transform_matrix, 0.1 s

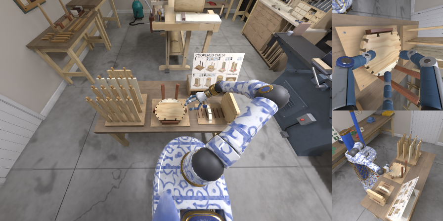R 491 -17 166, -12 73 -67, 58 60 55, 58, tips 0 -37 147, 32 19 147, -32 18 146. Base. Head 0 58. Camera 9 151 859, 53 0 -85, 0 -100 0
matrix: -0.808 0.575 -0.125 0.491 0.317 0.603 0.732 -0.017 0.497 0.552 -0.670 0.166; gripper: 0.058; thumb: 0.000 -0.037 0.147; index: 0.032 0.019 0.147; middle: -0.032 0.018 0.146
base: 0.000 0.000 0.000
head: 0.001 1.012

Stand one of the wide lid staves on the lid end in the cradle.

matrix: -0.646 0.730 -0.221 0.501 0.543 0.644 0.539 -0.011 0.536 0.228 -0.813 0.179; thumb: 0.000 -0.038 0.147; index: 0.032 0.019 0.146
